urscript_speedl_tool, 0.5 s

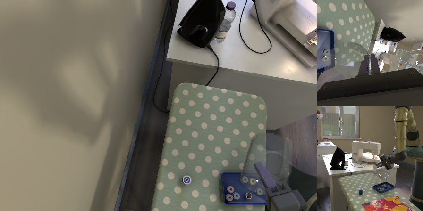R 268 545 18, -11 52 85, -38 -81 45, 7. Camera 727, 0 94 34, 100 0 0

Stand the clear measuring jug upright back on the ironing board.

speedl(in_tool([0.007, 0.096, 0.067, 0.46, 0.49, 0.23]), a=5)
rq_move(255)
